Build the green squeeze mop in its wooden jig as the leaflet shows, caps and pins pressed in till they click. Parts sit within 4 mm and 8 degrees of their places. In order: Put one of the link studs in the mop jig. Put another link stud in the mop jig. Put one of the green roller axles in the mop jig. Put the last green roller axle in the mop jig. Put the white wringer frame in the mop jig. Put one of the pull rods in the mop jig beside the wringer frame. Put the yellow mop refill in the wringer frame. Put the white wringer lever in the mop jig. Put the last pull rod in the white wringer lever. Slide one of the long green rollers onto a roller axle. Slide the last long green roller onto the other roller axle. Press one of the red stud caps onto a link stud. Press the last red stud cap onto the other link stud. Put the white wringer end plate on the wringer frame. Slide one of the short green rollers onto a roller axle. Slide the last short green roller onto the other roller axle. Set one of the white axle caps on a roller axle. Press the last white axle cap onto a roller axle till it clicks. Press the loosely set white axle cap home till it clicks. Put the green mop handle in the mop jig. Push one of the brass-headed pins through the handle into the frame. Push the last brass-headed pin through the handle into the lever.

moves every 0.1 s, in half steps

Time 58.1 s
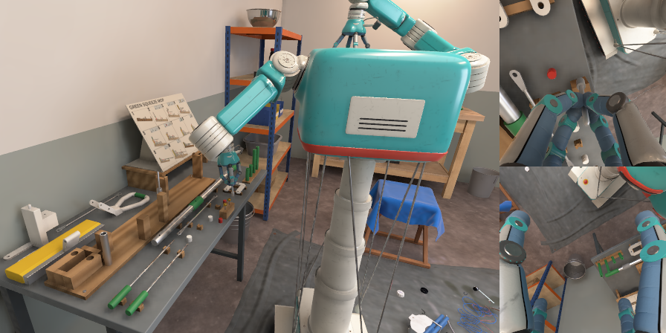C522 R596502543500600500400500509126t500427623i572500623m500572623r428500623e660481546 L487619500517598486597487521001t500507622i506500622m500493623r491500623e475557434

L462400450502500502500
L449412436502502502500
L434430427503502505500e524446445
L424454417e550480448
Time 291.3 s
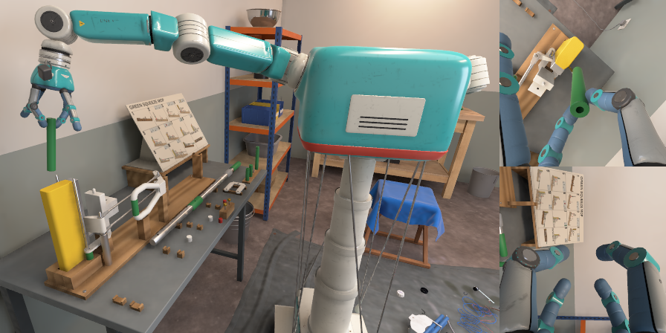C522 R571552550401502512507429570042t500472623i528500623m500528623r472500623e692528545 L387543410487596474464472411012t500513623i587500616m500488623r411500615e461496447

L494496501504500499500
L495498503505500497500
L498498502505500497500
L496500501
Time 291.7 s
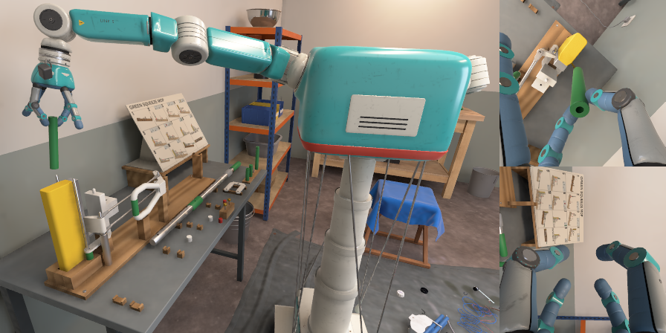C522 R571552550401502512507429570042t500472623i528500623m500528623r472500623e692528545 L388543412489597478464475410012t500513623i587500616m500488623r411500615e460498448

L494500497502500500500
hold
hold
hold
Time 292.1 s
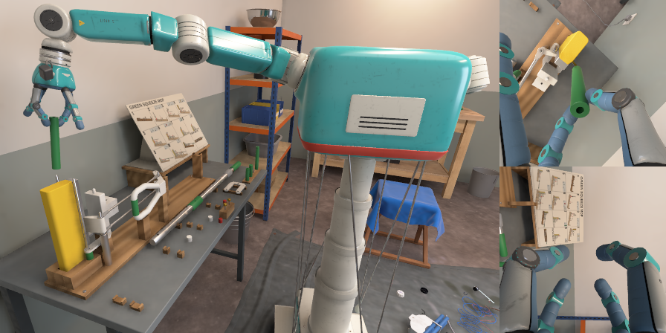C522 R571552550401502512507429570042t500472623i528500623m500528623r472500623e692528545 L388543412489597478464476410012t500513623i587500616m500488623r411500615e461497447

hold
hold
L492496497
hold
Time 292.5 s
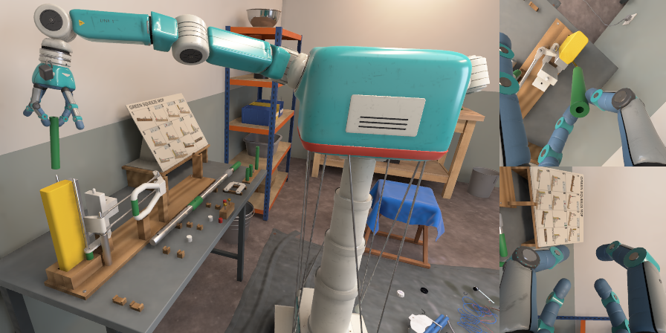C522 R571552550401502512507429570042t500472623i528500623m500528623r472500623e692528545 L388543412489597478464476410012t500513623i587500616m500488623r411500615e461497448

hold
hold
L493504493
L493510493498500500500
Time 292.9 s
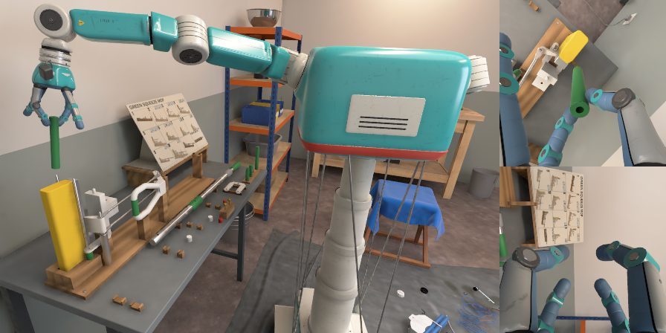C522 R571552550401502512507429570042t500472623i528500623m500528623r472500623e692528545 L388543412489597478464476410012t500513623i587500616m500488623r411500615e461497448

L494510491
L494508491
L493506493t500496499m500504498
hold
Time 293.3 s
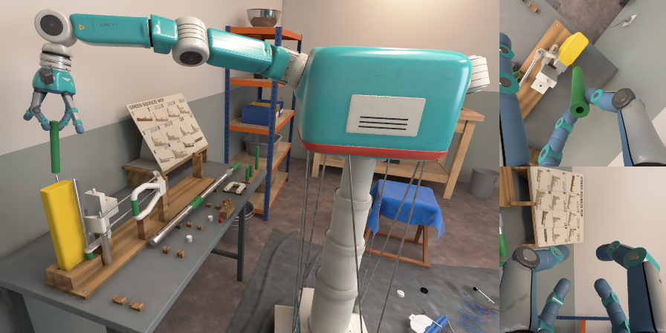C522 R571552550401502512507429570042t500472623i528500623m500528623r472500623e692528545 L388546412489597477464475410012t500513623i587500616m500488623r411500615e461498447

hold
hold
hold
L493500493498500500500
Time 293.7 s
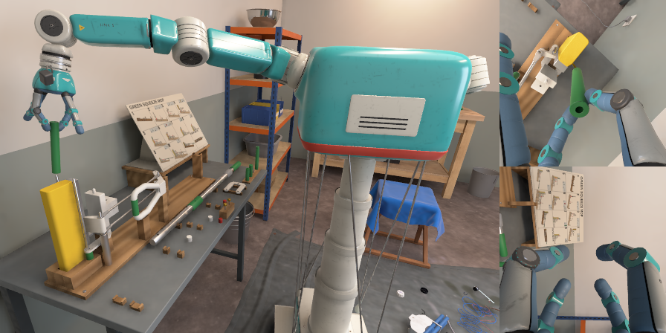C522 R571552550401502512507429570042t500472623i528500623m500528623r472500623e692528545 L388546412489597477464475410011t500512623i587500616m500487623r411500615e461498447

hold
hold
hold
R499498496 L495500495
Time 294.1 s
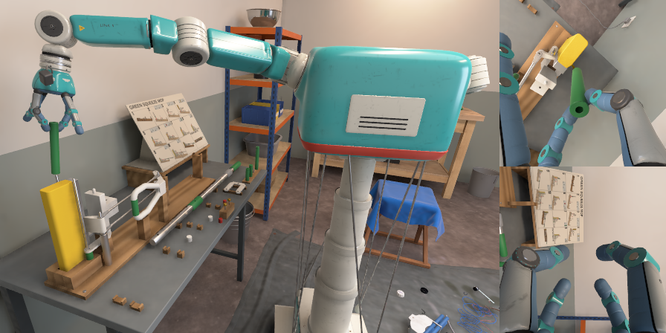C522 R571552550401502512507429570042t500472623i528500623m500528623r472500623e692528545 L388546411489597476464474411011t500512623i587500616m500487623r411500615e461498447

hold
R499500496 L495502495
R497502495e505518497 L493504495e499500504
R497504495e503522496 L493506495e499504506
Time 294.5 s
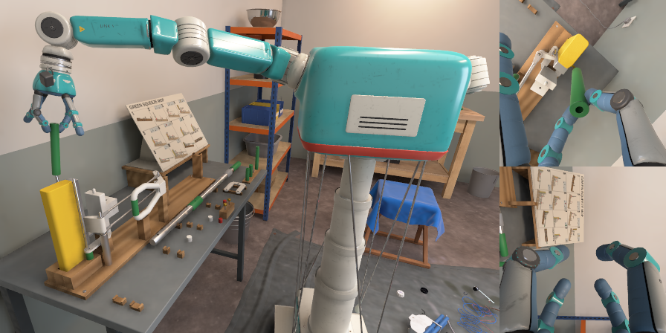C522 R571553550401502512507429570042t500472623i528500623m500528623r472500623e692529545 L388547411489596476464474411011t500512623i587500616m500487623r411500615e461499447

R499504496e505520497 L492506497e499502504
R499502496e505518497 L495506495e498498502
R499502494e503518496 L495506495e500500502
R499502494e503518496 L493504495e500502502
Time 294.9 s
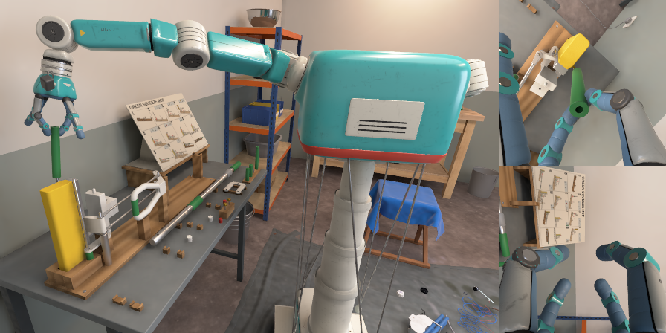C522 R571555550401502512507429570042t500472623i528500623m500528623r472500623e693531545 L388549411489597476463474411011t500512623i587500616m500487623r411500615e461501447

R499500496e503516496 L493502495e500498502
R497500495 L495502495e502494498
hold
R499496496
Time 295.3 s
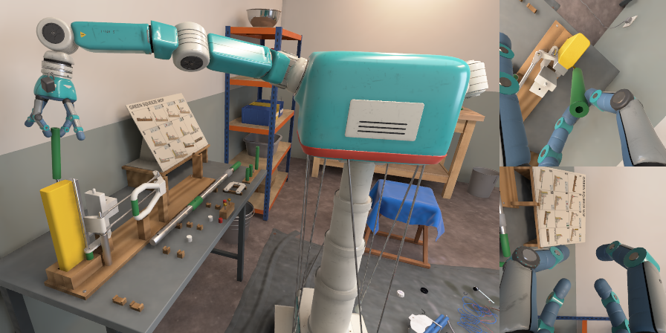C522 R571556550401502512507429570042t500472623i528500623m500528623r472500623e692532545 L388549411489597476464474411011t500512623i587500616m500487623r411500615e461501447

hold
hold
hold
L489500492498498502500
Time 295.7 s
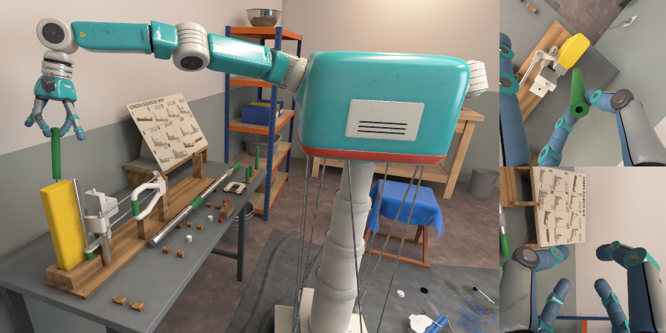C522 R571555550401502512507429570042t500472623i528500623m500528623r472500623e693532545 L388549411489597476464474411011t500512623i587500616m500487623r411500615e461501447

L486502489493496503500
L484502489493496505500
L484502489493494505500
L484502487493494505500
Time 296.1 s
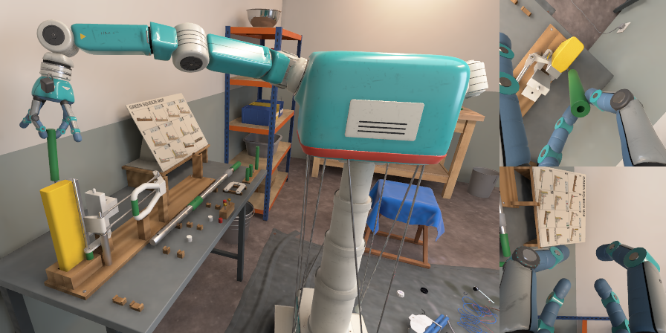C522 R571555550401502512507429570042t500472623i528500623m500528623r472500623e693532545 L386550410487595471467468411012t500512623i587500616m500487623r411500615e460502448

L484502489493496505500
L487502492
hold
Lt500495497m500503499
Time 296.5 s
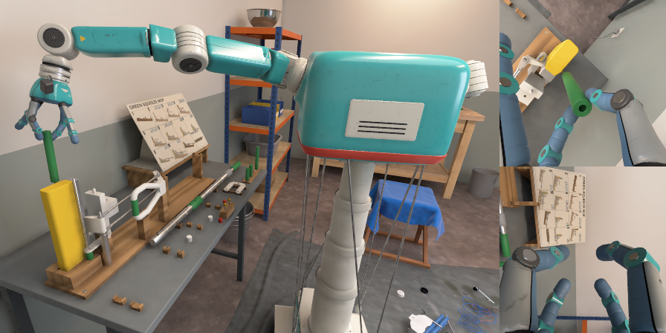C522 R571555550401502512507429570042t500472623i528500623m500528623r472500623e693532545 L384551409485594468470465411012t500513624i587500616m500488623r411500615e460503449

hold
hold
R497504495e503518496 L493506495e500512500
R497518495e503532496 L493520495e500526500
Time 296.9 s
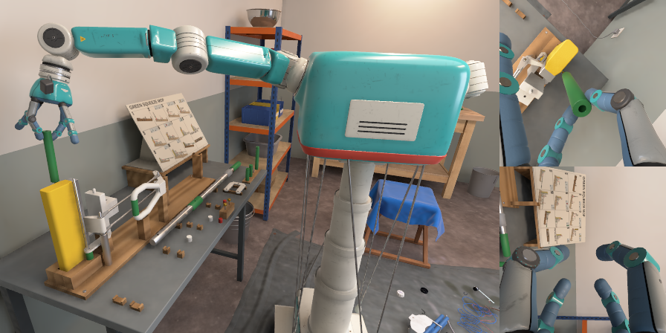C522 R571556550401502512507429570042t500472623i528500623m500528623r472500623e693533545 L384551409485594468470465412012t500512623i587500616m500487623r411500615e460504448

R499532496e503544496 L495534495e500532500
R499542496e505556497 L495544495498500500500e500540500
R499550496e503564494 L495552495e500546500
R497548495e503562496 L493550495e500544502
